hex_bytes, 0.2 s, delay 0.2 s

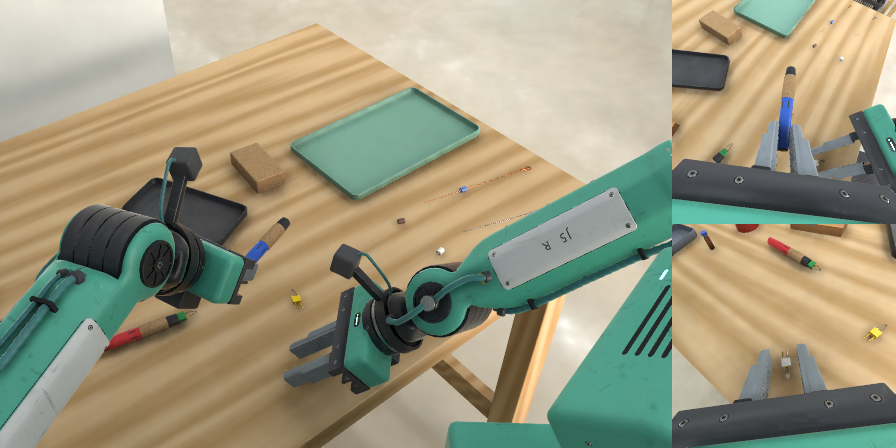R -41 680 500, -75 65 10, 13 -1 99, 30. L -107 572 551, 36 71 61, 86 0 -51, 13. Camera 706, 0 68 73, 100 0 0

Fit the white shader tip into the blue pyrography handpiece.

7EA7FF80F800800800BB1800800800800800800FFF
